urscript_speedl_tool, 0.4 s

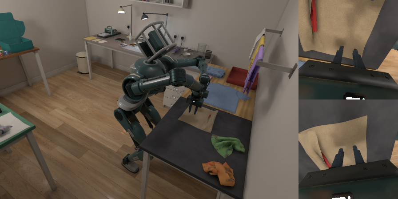R 368 771 998, 2 100 3, -86 1 51, 30. L 434 772 1112, -1 100 -4, -86 1 51, 30. Base. Camera 1592, 4 57 82, 100 -6 0

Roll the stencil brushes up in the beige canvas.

speedl(in_tool([-0.001, 0.095, 0.083, 0.01, 0.08, 0.00]), a=5) # right
rq_move(186) # right
speedl(in_tool([-0.012, 0.094, 0.079, -0.01, -0.09, 0.00]), a=5) # left
rq_move(186) # left
set_base([0.000, 0.000, 0.000])
